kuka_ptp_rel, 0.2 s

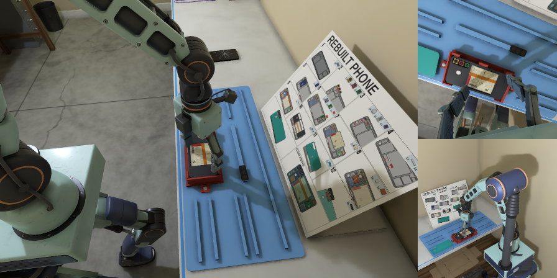R joints -49 15 -33 127 12 42 152, 374 120 49, 0 0 -100, 58 -81 0, 100. Torso joints 306. Camera 369 -263 578, 4 63 -78, 99 -11 -3

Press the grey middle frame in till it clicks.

PTP_REL {A1 -1.91, A2 0.97, A3 -0.04, A4 -0.75, A5 0.93, A6 0.05, A7 6.55}
